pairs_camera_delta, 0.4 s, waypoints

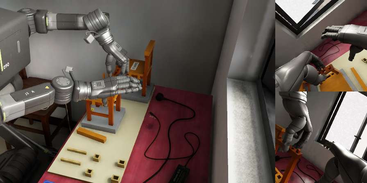R -56 12 1028, 56 43 71, 79 -53 -30, 96, tips 15 -29 113, 21 122 113, 4 123 114, -13 123 111, -28 118 91. L -84 -59 1104, -14 83 54, -96 -25 13, 12, tips 14 -25 125, 24 -53 124, 5 -53 124, -10 -42 57, -20 -35 60. Base. Camera 841, 5 -82 -57

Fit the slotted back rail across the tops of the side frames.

R: position x=+0 y=+0 z=+0 thumb thumb_x=+0 thumb_y=+0 thumb_z=-1 index index_x=+0 index_y=+0 index_z=+0 middle middle_x=+0 middle_y=+0 middle_z=+0 ring ring_x=+0 ring_y=+0 ring_z=+0 little little_x=+0 little_y=+1 little_z=-1 | L: position x=+0 y=+3 z=+2 rotation rx=+0.0 ry=+0.0 rz=+0.1 grip=+1 thumb thumb_x=+0 thumb_y=+1 thumb_z=+0 index index_x=+0 index_y=-1 index_z=+0 middle middle_x=+0 middle_y=-1 middle_z=+0 ring ring_x=+0 ring_y=+0 ring_z=+0 little little_x=+1 little_y=+0 little_z=+0 | base forward=+0 left=+0 turn_left=+0.0
